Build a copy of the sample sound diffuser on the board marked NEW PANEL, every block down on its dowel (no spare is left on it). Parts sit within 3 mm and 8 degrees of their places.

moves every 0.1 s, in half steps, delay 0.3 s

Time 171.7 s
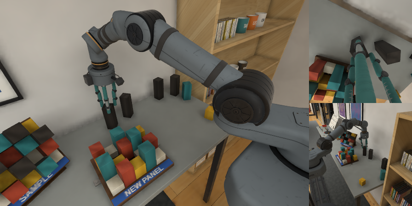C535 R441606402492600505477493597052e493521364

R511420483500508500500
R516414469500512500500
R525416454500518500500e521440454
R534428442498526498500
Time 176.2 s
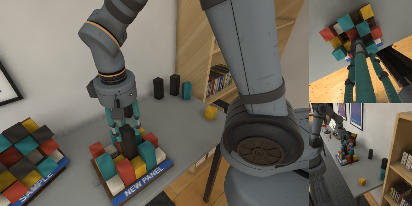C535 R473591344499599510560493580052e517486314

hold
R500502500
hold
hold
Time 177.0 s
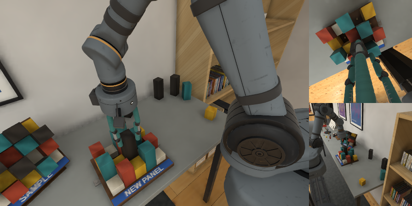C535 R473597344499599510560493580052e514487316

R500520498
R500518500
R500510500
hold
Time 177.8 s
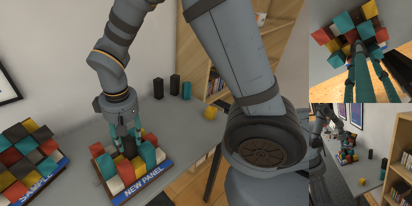C535 R473604344499599510560493580052e511489317

hold
hold
hold
hold
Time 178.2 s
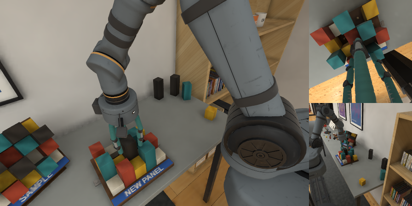C535 R473604344499599510560493580072e511489317

hold
R500490500
R500478500
R498464504
R499456508
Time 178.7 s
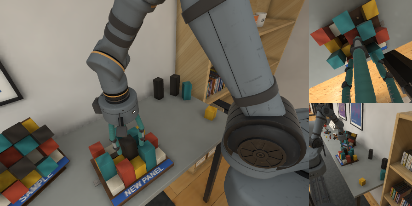C535 R473603344499599510560493580072e511489317

R496458522
R491466541
R486478565498498500500
R482488585498496502500
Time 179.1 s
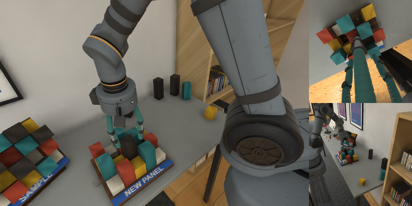C535 R472595346498599511560493580072e515487316

R479496600498496502500
R479502604498496502500
R479506606
R477506608498498502500
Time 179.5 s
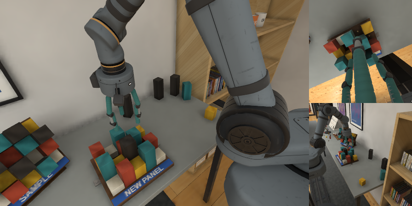C535 R469591364497600509558494581072e513489328

R477504608498496504500
R477504608
R477504606500496504500
R477506606500496504500
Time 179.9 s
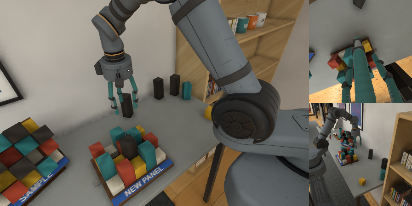C535 R465592387497600507556496583072e508496346

R477506604500496504500
R479506598
R483508579500498504500
R486512557
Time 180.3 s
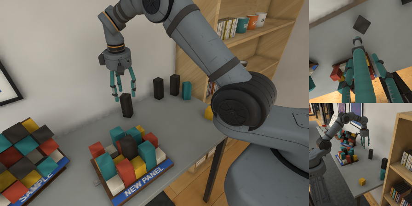C535 R460593410495600506553498584072e505508365

R490516533
R495518516
R496510506
hold
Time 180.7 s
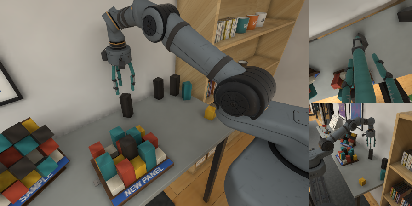C535 R458596423494600505553499585072e503521377

hold
hold
R498516500
R498532498
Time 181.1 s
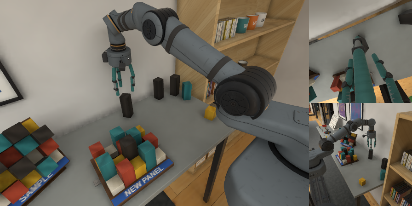C535 R458597424493600506553498585072e503522377

R498536498
R498532500
R502526502
R502520500
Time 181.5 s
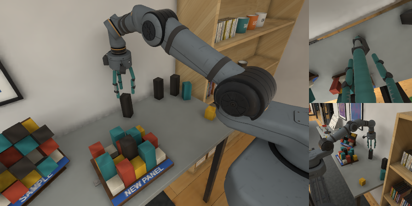C535 R457603423493600506553499585072e503523377

R500510500
hold
hold
R500500500500500500460
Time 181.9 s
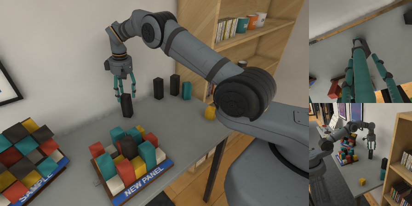C535 R457607424493600506553498585072e502524377

hold
hold
hold
hold
hold
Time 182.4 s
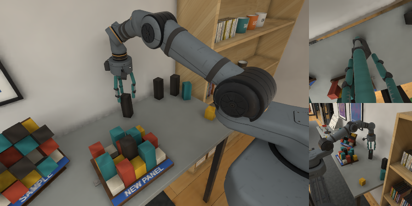C535 R457607424493600506553498585066e502524377

hold
hold
hold
hold
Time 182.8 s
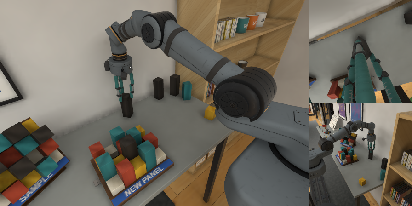C535 R457607424493600506553498585052e502524377

hold
hold
hold
hold
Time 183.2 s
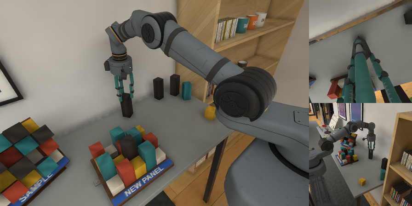C535 R458607424494600506553498585052e502525377

hold
R496502502
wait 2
R498500502500500502500
hold
R500490500
R500478498
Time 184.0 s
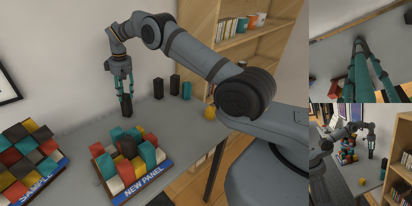C535 R457607424494600506553498585052e502525377

R500458494500498498500
R501442484500494498500
R500430468500488498500
R498426448500482500500
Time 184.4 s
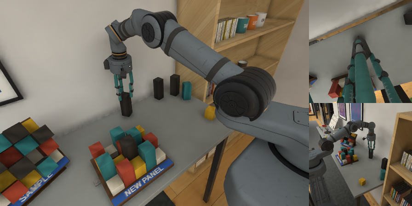C535 R457604423493600506553499585052e503523377

R499430428500476498500
R500438416500472498500e508436435
R500448406498468498500
R499456400498466498500
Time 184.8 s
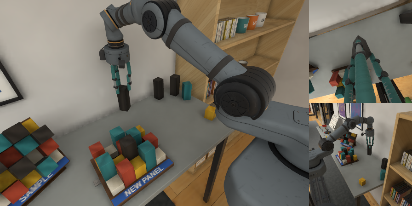C535 R457589415492600506543498590052e505511369

R499464398498466498500
R501468396498466498500
R499470396500464498500
R499472394500462498500
